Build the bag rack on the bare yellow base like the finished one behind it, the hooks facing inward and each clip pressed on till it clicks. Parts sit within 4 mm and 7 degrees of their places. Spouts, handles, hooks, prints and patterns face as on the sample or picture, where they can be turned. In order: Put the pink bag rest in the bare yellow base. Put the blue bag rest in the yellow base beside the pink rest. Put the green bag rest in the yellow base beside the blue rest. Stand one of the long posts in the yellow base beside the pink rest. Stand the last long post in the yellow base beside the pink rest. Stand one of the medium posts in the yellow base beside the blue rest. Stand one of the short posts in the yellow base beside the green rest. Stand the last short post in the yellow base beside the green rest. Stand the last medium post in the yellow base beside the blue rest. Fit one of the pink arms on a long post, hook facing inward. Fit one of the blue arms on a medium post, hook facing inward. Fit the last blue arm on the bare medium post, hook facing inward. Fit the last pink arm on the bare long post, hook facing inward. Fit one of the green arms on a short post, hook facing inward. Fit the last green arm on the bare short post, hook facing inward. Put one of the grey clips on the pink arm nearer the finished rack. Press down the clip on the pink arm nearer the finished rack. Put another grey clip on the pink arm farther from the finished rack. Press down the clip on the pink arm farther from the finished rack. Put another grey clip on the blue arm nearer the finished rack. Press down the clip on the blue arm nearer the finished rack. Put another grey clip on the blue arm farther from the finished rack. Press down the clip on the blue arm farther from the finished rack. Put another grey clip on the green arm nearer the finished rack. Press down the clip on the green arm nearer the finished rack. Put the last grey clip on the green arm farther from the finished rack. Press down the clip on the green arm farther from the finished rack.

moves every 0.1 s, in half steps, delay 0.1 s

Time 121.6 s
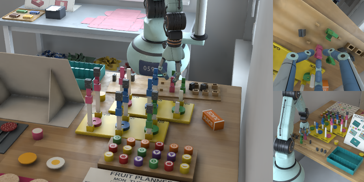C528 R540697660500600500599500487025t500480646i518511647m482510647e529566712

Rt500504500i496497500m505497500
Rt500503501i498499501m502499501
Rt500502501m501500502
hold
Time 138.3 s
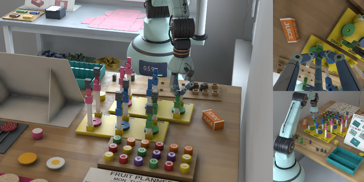C528 R542685602501600500402501520007t500489645i511506645m490505645e532592683

Rt500490501i508505501m491506501
R500500500i507504501
Rm494503501
R502498499
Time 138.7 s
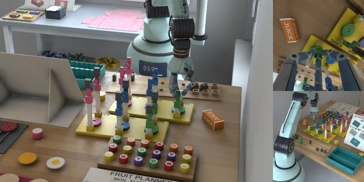C528 R542685602501600500402501520023t500480646i517510646m483510646e532592683

R500484500
R501468502
R501450508
R500444519
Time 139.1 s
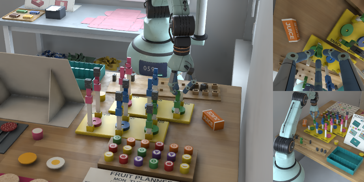C528 R542681602501600500402501520028t500478646i519511646m481511647e532591684

R500454549500498500500
R502472580
R501492597502496499500
R502508599503496501500
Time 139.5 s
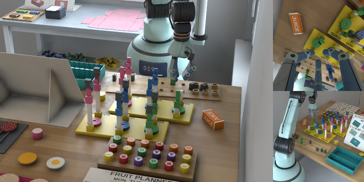C528 R542672612501600499402501520028t500478646i519511646m481511647e531579694

R501518597503496501500
R501522597
R502522599500496500500
R502520599500496500500
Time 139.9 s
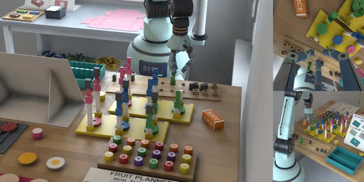C528 R542675633500600500401500517028t500478646i519511646m481511647e530568708

R502520599502496499500
R502522599
R503524596503496501500
R503526594
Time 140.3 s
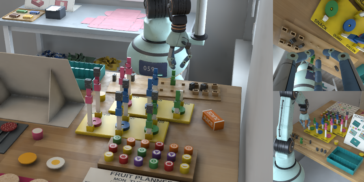C528 R543680658500600499401500514028t500478646i519511646m481511647e529560724

R502532586
R501536571500498500500
R499536547
R500530523
